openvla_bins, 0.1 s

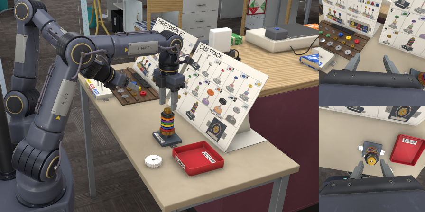R 30 -7 1289, -2 89 45, 65 35 -67, 47. L -118 -82 1453, 55 25 80, 73 33 -60, 66. Base. Camera 723, 1 -89 -45

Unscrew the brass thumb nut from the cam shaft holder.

128 132 130 128 128 130 80 130 130 127 130 137 128 154 128 128 128
